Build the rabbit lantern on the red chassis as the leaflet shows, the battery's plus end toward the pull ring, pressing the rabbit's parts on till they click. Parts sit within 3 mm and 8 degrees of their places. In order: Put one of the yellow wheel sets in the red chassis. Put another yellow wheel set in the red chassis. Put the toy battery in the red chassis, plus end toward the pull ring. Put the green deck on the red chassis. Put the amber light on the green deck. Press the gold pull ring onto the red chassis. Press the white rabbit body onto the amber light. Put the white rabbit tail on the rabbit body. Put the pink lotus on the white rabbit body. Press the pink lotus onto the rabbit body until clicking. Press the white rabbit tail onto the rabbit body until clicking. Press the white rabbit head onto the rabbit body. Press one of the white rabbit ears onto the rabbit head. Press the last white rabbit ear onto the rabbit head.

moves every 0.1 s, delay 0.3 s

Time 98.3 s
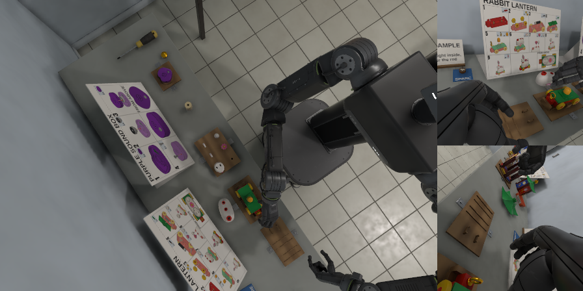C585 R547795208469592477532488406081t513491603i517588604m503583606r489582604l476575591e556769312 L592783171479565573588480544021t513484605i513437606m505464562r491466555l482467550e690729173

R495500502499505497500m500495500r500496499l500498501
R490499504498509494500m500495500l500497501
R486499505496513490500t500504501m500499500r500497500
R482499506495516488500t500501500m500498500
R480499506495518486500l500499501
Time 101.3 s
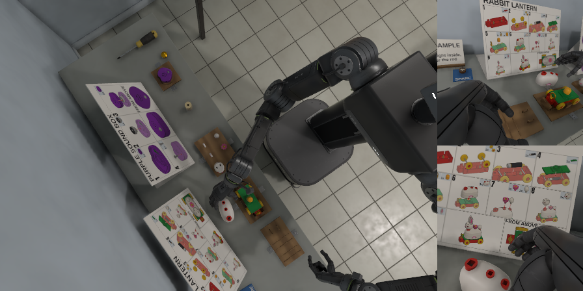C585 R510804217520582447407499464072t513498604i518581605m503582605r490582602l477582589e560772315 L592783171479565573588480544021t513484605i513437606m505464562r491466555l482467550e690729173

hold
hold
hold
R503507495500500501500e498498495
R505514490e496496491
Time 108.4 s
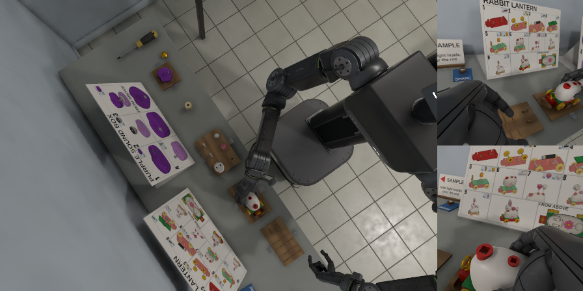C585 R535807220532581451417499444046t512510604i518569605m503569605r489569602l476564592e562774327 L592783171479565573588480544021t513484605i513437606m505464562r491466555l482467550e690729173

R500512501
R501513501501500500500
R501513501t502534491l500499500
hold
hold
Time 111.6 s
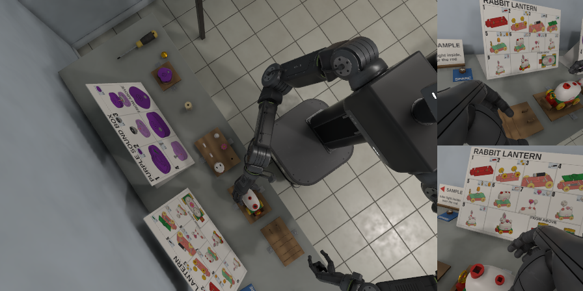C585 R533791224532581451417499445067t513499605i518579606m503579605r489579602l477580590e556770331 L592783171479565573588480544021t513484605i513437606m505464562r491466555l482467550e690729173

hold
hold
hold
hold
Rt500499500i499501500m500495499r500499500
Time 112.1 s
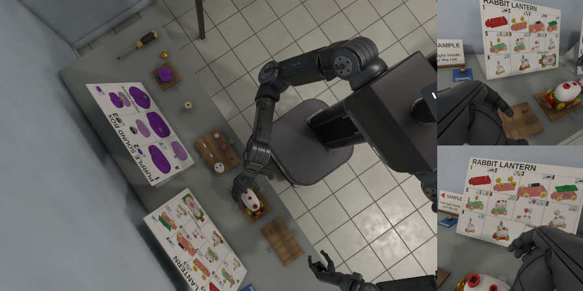C585 R532786226532581451417499444067t513499605i518579606m503579605r489579602l477580590e555769332 L592783171479565573588480544021t513484605i513437606m505464562r491466555l482467550e690729173

Rt499496500i497504500m500478493r500484498l501493502
Rt500493500i496508499m501465478r501465486l503472501
Rt500492499i496508498m502466467r502458466l506454483
Rt500494499m502479466r502471458l505461463
Rm501492479r501488472l502482462
Rl500498478
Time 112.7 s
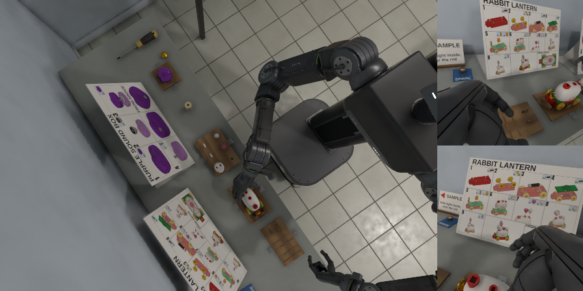C585 R532786226532581451417499444061t513492604i514587605m504544585r490545587l480551590e555769332 L592783171479565573588480544021t513484605i513437606m505464562r491466555l482467550e690729173

Rm500500497r501500498l500501492
Rt500506501i499498500r500501496l500500496
R496499510t500511501i499493500m500500499r500501496
R490499521t500515501i500489500
R481499538501500500500t500513500
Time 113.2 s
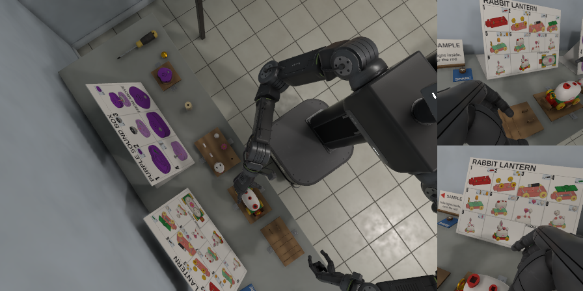C585 R532786226532581451417499444057t513491604i513585605m505537563r492533558l482532551e555769332 L592783171479565573588480544021t513484605i513437606m505464562r491466555l482467550e690729173

R475500551501499501500t500512500i500491499
R469500560t500512500i500489500
R467500565502499501500t500507500i500494500
R466500566t500499500i500499500
R466501567502500501500t500502500i500497500
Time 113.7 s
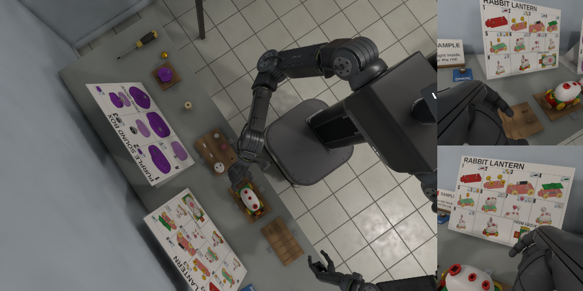C585 R524786240531582452417499444030t513511604i513569605m505537563r491534556l482532550e552765346 L592783171479565573588480544021t513484605i513437606m505464562r491466555l482467550e690729173

R467507565502500501500i500495500
R468515564t501516497i501483497m500500498r500500498l501501499
R469526560502499501500t500502500i500498500m500500499r501500500l501500500
R471536557m500500501
R474543552m500500501r500500501l500500501
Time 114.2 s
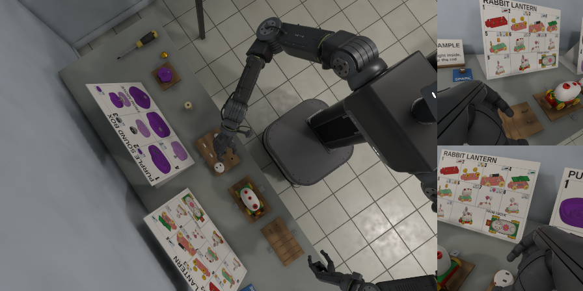C585 R510788267531583454417499444019t513517604i513560605m505536562r491534555l482533549e551751367 L592783172479565573588480544021t513484605i513437606m505464562r491466555l482467550e690729173

R476545547501500501500
R484542534i500501500
R492536520
R498525508
hold
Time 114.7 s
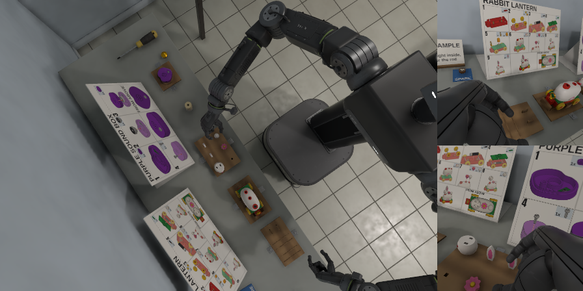C585 R500804287531584456418500443021t513516605i513562605m505536562r492534556l482533550e553747373 L592783172479565573588480544021t513484605i513437606m505464562r491466555l482467550e690729173

hold
hold
hold
R504506497501500500500
R506513493
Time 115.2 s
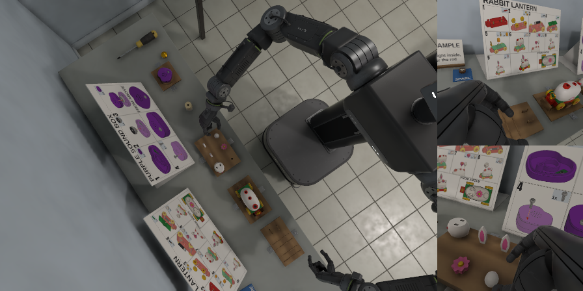C585 R499810289530585456418500443021t513516605i513562605m505536562r492534556l482533550e554749371 L592783172479565573588480544021t513484605i513437606m505464562r491466555l482467550e690729173

R508519490
R508519490
R506513494
R504507497
hold
hold
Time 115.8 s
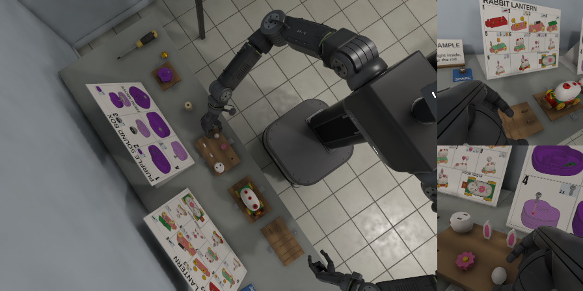C585 R501817285530585457418500443021t513516605i513562605m505536562r492534556l482533550e555753368 L592783172479565573588480544021t513484605i513437606m505464562r491466555l482467550e690729173

hold
hold
Rt500506500i500495500
hold
Ri500495500
Rt500505500i500495500
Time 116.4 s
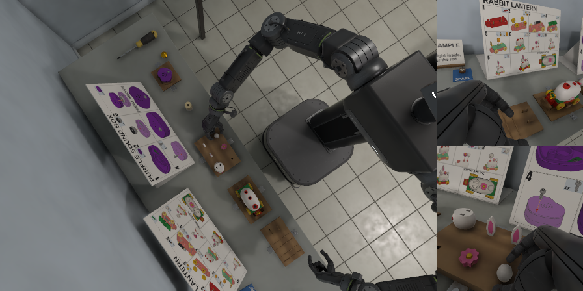C585 R502817285530585457418500443020t513517605i513562605m505536562r492534556l482533550e555754368 L592783172479565573588480544021t513484605i513437606m505464562r491466555l482467550e690729173

Rt500504500i500495500
Rt500504500i500495500
Rt500502500i500499500
Rt500504499i500495499r500500499
Rt501508498i501492498m500500497r500500497l500500498
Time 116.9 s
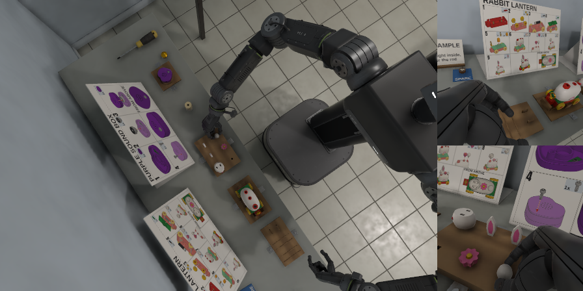C585 R502817285530585457418500443009t513524605i513555606m505536562r492534556l482533550e555754368 L592783172479565573588480544021t513484605i513437606m505464562r491466555l482467550e690729173

Rl501500498
Rt500509497i501491497
Ri501491497m500500497r500500498l501500498
Rr500500498
Rt501509498m500500497r500500498l500500498
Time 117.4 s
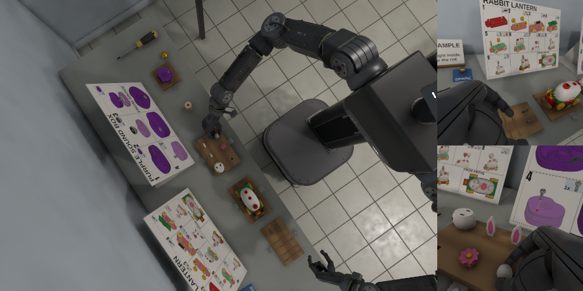C585 R502817285530585457418500443008t513525604i513554605m505536560r492534553l483533548e555754368 L592783172479565573588480544021t513484605i513437606m505464562r491466555l482467550e690729173

Rm500500497r500500498l500500498
Rt501510498i502491498r500500498
R501498500m500500498r500500498l500500498
R501489500
R502479498500501500500i501490497m500501498r500501498l500501499
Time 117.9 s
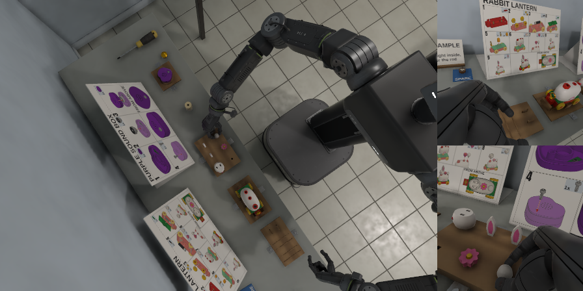C585 R502817285530585457418500443007t513525604i513553605m505537555r492533550l482533545e555754368 L592783172479565573588480544021t513484605i513437606m505464562r491466555l482467550e690729173

R506472490
R511470480
R518473464
R524476451500501500500r499501499l500501499
R529479442
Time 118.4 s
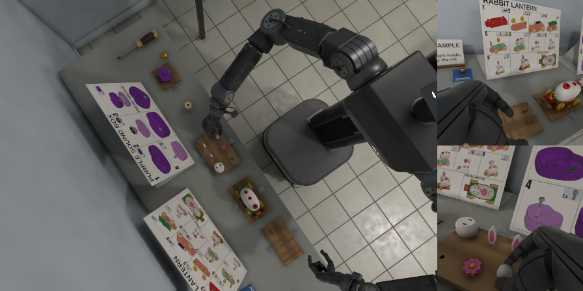C585 R503810282530585457417500444008t513525605i513554605m505538553r492534548l482534544e554751370 L592783172479565573588480544021t513484605i513437606m505464562r491466555l482467550e690729173

R531480439
R532480438
R532480438499501501500
R532479438
R532480438499502500500
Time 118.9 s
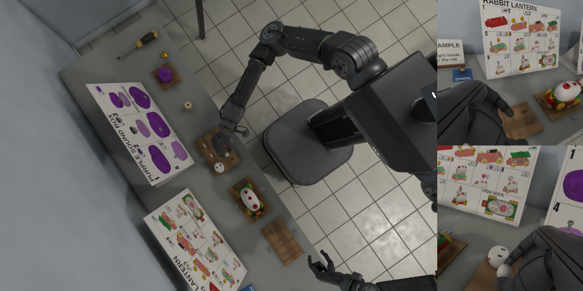C585 R514802260530585457417501444008t513525605i513554605m505538553r491535547l482535543e555760359 L592783172479565573588480544021t513484605i513437606m505464562r491466555l482467550e690729173

R531481439
R529484443
R522493456
R515503471
R509507486
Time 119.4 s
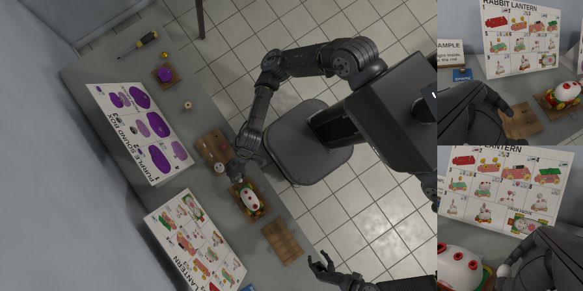C585 R526794235529585456416501446008t513525605i513554605m505538553r491535547l482535543e557770338 L592783171479565573588480544021t513484605i513437606m505464562r491466555l482467550e690729173

hold
hold
R500500501500501501500
hold
hold
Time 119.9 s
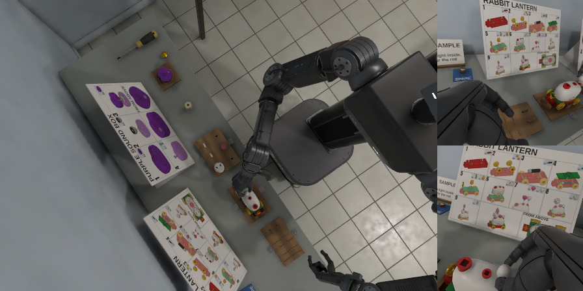C585 R530796227529585456416500446008t513525605i513554605m505538553r491535547l482535543e559772331 L592783171479565573588480544021t513484605i513437606m505464562r491466555l482467550e690729173

R500499501500500500500
R500499502500499499500
R500499503500498499500
R500501503500497499500
R500504503
R500506502
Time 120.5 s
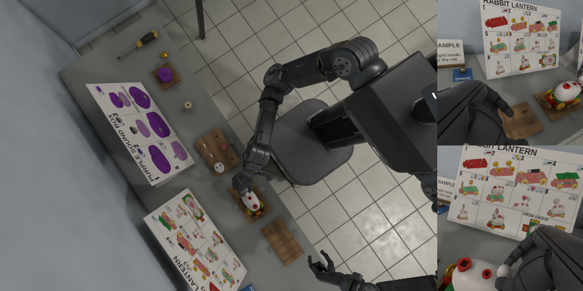C585 R530796227529585456416500446008t513525605i513554605m505538553r491535547l482535543e559772331 L592783171479565573588480544021t513484605i513437606m505464562r491466555l482467550e690729173

R500507501
R501506501
R501504501
hold
hold
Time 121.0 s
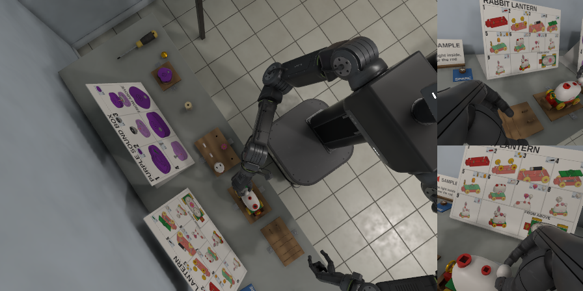C585 R530798228530585457417501444008t513525605i513553605m505538553r491535547l482535543e559772331 L592783171479565573588480544021t513484605i513437606m505464562r491466555l482467550e690729173

hold
R500500501t500505499i500495499
Rt499500500i500499500
Rt500499500i500501500
Rt500498500i500502500
Rt500498500i500502500
Rt500497500i500503500
Rt500492500i500508500m500499503r500499503l500500501
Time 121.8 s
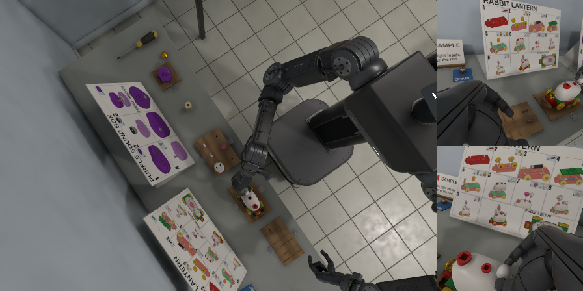C585 R530798228530585457417501444011t513523605i513555606m505538553r491535547l482535543e559772331 L592783171479565573588480544021t513484605i513437606m505464562r491466555l482467550e690729173

Rm500499506l500498505
Rm500499506r500499506l500499503
Rm500500505
Rm500500504l501499502
Rr500500502l501499503
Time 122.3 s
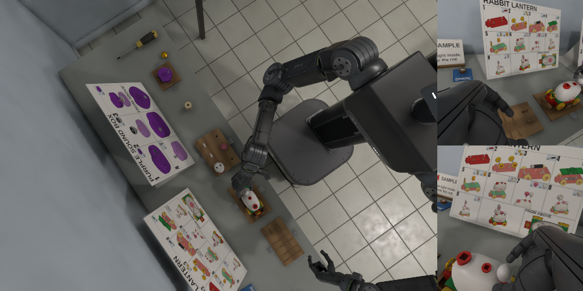C585 R530798228530585457417501444022t513516605i513563606m505536558r491534551l481533546e559772331 L592783171479565573588480544021t513484605i513437606m505464562r491466555l482467550e690729173

hold
Rr500500502
Rl500500501
hold
R499494503
R497485506
R493482515
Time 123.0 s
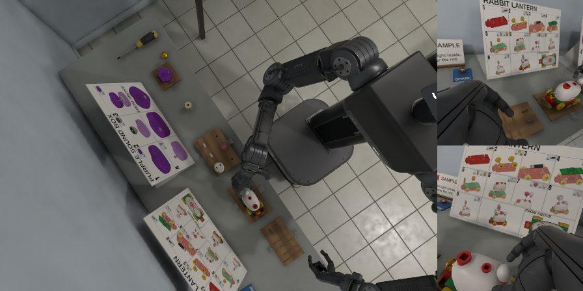C585 R530798228530585457417501444023t513515605i513564606m505536562r491534555l482533550e559772331 L592783171479565573588480544021t513484605i513437606m505464562r491466555l482467550e690729173

R487487527
R481498541e491487537
R476508552e492484547
R473516559e494480552
R472519562
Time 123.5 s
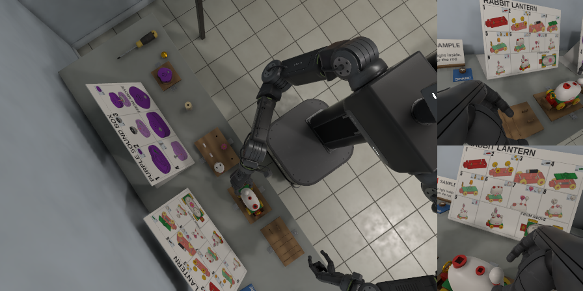C585 R528794233530585457417501444023t513515605i513564606m505536562r491534556l482533550e557770338 L592783171479565573588480544021t513484605i513437606m505464562r491466555l482467550e690729173

R471520563499500501500
R471521564
R471520563
R472520561500500501500
R477519550
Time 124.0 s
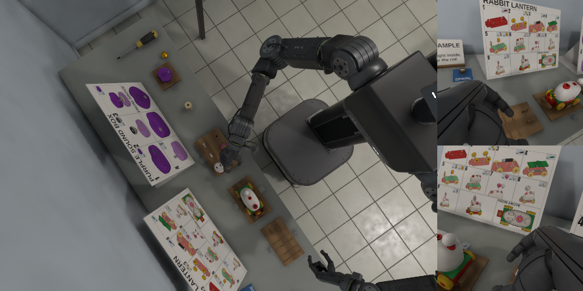C585 R516801256530585456417500444023t513515605i513564606m505536562r491534556l482533550e555761359 L592783172479565573588480544021t513484605i513437606m505464562r491466555l482467550e690729173

R485520534
R494518518
R498512508
hold
hold
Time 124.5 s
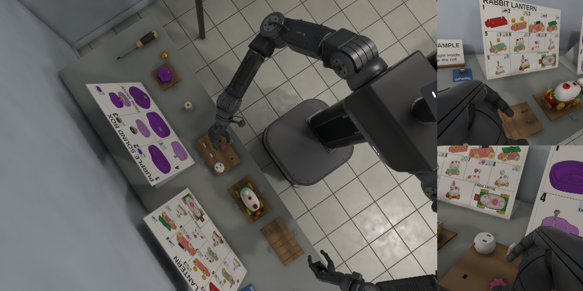C585 R507809276529585456417499444023t513515605i513564606m505536562r491534556l482533550e554753368 L592783172479565573588480544021t513484605i513437606m505464562r491466555l482467550e690729173

hold
hold
R504506497
R507513493
R508518490
R508517490500499500500
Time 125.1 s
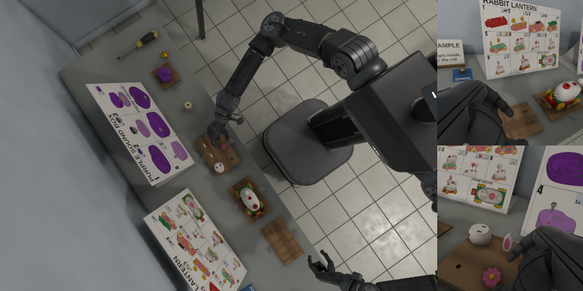C585 R507811277529585456417499444023t513515605i513564606m505536562r491534556l482533550e555753368 L592783172479565573588480544021t513484605i513437606m505464562r491466555l482467550e690729173

R505512493
hold
hold
hold
R501500501
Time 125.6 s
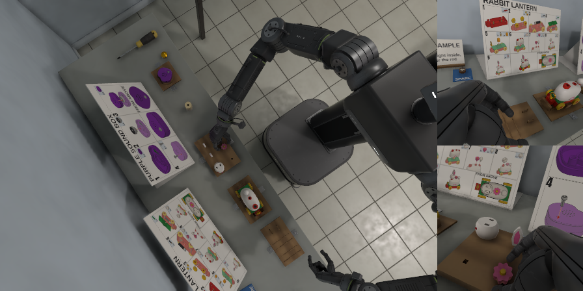C585 R509817274530585456418500443023t513515605i513564606m505536562r491534556l482533550e556757364 L592783172479565573588480544021t513484605i513437606m505464562r491466555l482467550e690729173

hold
Rt500506500i500494500
hold
Rt500506500i500493500
Rt500506500i500493500
Rt500505500i500493500
Rt500505500i500493500
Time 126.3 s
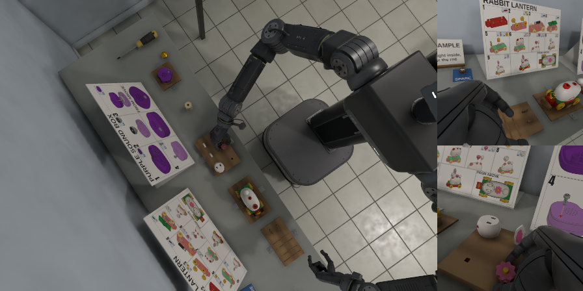C585 R509818274530585456418500443015t513520605i513558606m505536562r491534556l482533550e556757364 L592783172479565573588480544021t513484605i513437606m505464562r491466555l482467550e690729173

Rt500503499i500494499
Rt500508498i501490497m500500498r500500498l501501499
Rt501510497i502489496m500500497l501500498
Rr500500497
Rm500500497l501500498
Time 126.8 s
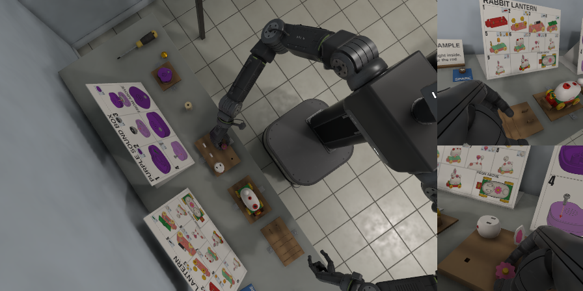C585 R509818273530585456418500443010t513523605i512555607m505536562r491534556l482533550e556757364 L592783172479565573588480544021t513484605i513437606m505464562r491466555l482467550e690729173

Rm500500497r500500498l501500498
Rr500500498
Rm500500497r500500498l500500498
hold
Rm500500498r500500498l500500498
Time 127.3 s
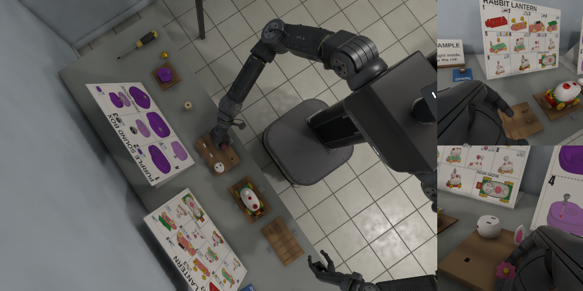C585 R509818274530585456418500443009t513523605i513554606m506537557r491534552l483533546e556757364 L592783172479565573588480544021t513484605i513437606m505464562r491466555l482467550e690729173

R501498501
R501490501m500501498r500501498l500501499
R501480501
R501470499
R502462498
R503453494r500501499l500501499
R505445491
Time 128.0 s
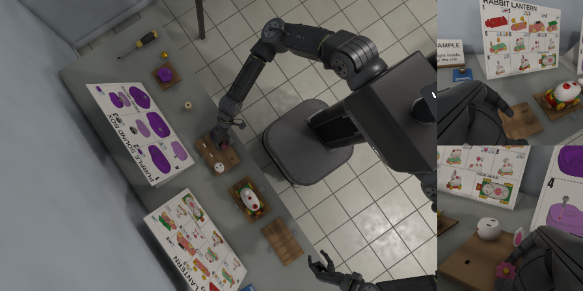C585 R509814274530585456418500443010t513523605i513554606m506538553r492534549l482534544e556756366 L592783172479565573588480544021t513484605i513437606m505464562r491466555l482467550e690729173

R507438487
R508435485500501499500
R511437479
R514441472r500501499
R520452461500500500500
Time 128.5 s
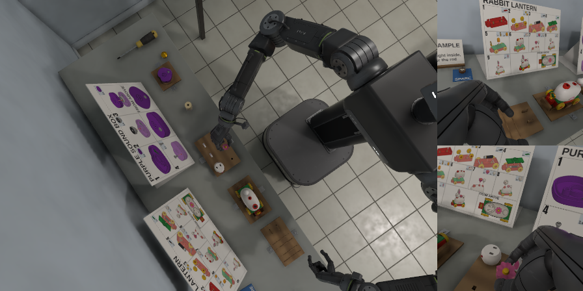C585 R511791269529585457417500444010t513523605i513554606m506538553r492535548l482535543e552750369 L592783172479565573588480544021t513484605i513437606m505464562r491466555l482467550e690729173

R524464452
R528478444
R529489441499501500500
R530499439
R530507440
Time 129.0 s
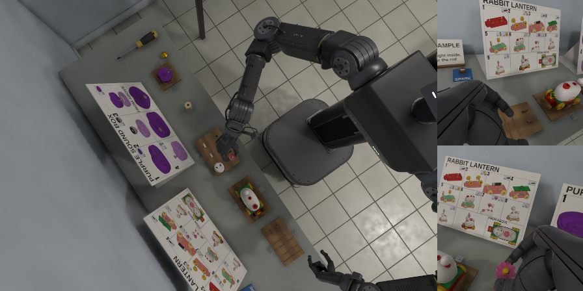C585 R518774256529585457417500444010t513523605i513554606m506538553r492536547l482535543e547755356 L592783172479565573588480544021t513484605i513437606m505464562r491466555l482467550e689729173

R528520444
R525532451499501501500
R520543462
R515548472
R510544484
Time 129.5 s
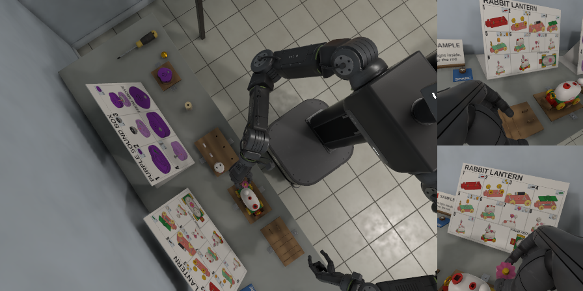C585 R529776232529585456416500445010t513523605i513554606m506538553r492536547l482535543e549765333 L592783171479565573588480544021t513484605i513437606m505464562r491466555l482467550e690729173

R506536492
R503523498
hold
hold
R500501502
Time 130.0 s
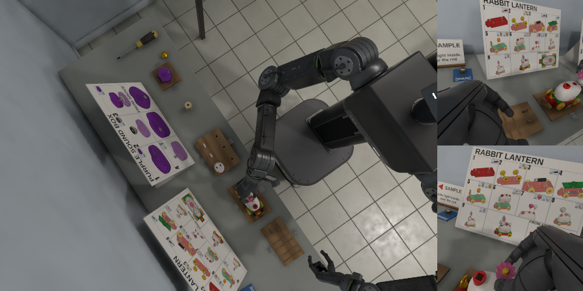C585 R534793222529585455416500446010t513523605i513554606m506538553r492536547l482535543e556770328 L592783171479565573588480544021t513484605i513437606m505464562r491466555l482467550e690729173

hold
hold
hold
hold
hold
R500500502
